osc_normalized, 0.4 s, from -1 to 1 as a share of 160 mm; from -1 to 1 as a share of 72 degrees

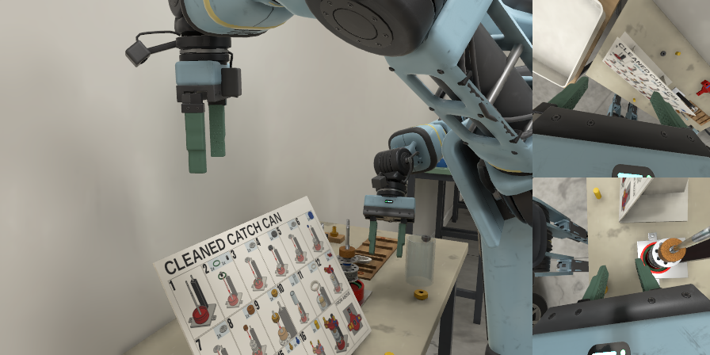R 297 -138 123, -9 52 -85, 99 15 -1, 48. L 408 356 408, 0 0 -100, 40 -92 0, 110. Base. Camera 32 865 515, 48 -85 -21, -87 -49 -2

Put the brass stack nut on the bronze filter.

[0.000, 0.000, 0.000, 0.000, 0.000, 0.000, 0.12, 0.000, 0.000, 0.000, 0.000, 0.000, 0.000, -1.00, -0.450, 0.032, 0.001]
